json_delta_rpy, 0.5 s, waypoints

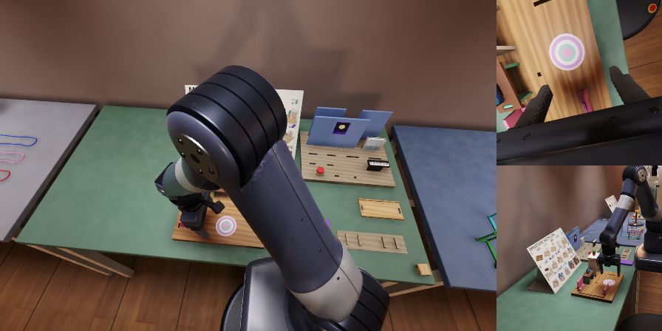R 270 307 109, 0 -21 -98, -100 0 0, 84. Base. Head 5 55. Camera 12 162 787, 57 5 -82, 10 -100 0

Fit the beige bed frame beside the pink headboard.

{"arm": {"position": {"x": 24.7, "y": -199.9, "z": -2.2}, "rotation": {"roll": 5.4, "pitch": -0.1, "yaw": 0.0}}}
